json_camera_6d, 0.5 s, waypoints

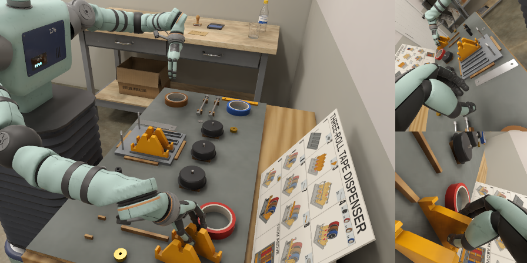R -5 232 676, 38 88 29, 48 -45 75, 20, tips 12 23 104, 20 55 105, 5 56 105. L -96 -218 1158, -5 84 54, -7 -54 84, 22, tips 13 -22 105, 20 -56 105, 5 -57 105. Base. Camera 621, 5 -84 -54
{"right": {"position": [-0.005, 0.232, 0.676], "rotation": [-0.793, 0.142, 0.593, 0.480, -0.454, 0.751], "gripper": 0.020, "thumb": [0.012, 0.023, 0.104], "index": [0.020, 0.055, 0.105], "middle": [0.005, 0.056, 0.105]}, "left": {"position": [-0.096, -0.218, 1.158], "rotation": [-0.996, -0.005, -0.084, -0.068, -0.539, 0.839], "gripper": 0.022, "thumb": [0.013, -0.022, 0.105], "index": [0.020, -0.056, 0.105], "middle": [0.005, -0.057, 0.105]}, "base": [0.000, 0.000, 0.000]}

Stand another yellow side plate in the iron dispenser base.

{"right": {"position": [-0.004, 0.232, 0.676], "rotation": [-0.793, 0.142, 0.593, 0.480, -0.454, 0.750], "gripper": 0.007, "thumb": [0.013, 0.027, 0.104], "index": [0.020, 0.047, 0.106], "middle": [0.005, 0.047, 0.105]}, "left": {"position": [-0.096, -0.217, 1.158], "rotation": [-0.996, -0.005, -0.084, -0.068, -0.539, 0.840], "gripper": 0.022, "thumb": [0.013, -0.022, 0.105], "index": [0.020, -0.056, 0.105], "middle": [0.005, -0.057, 0.105]}, "base": [0.000, 0.000, 0.000]}
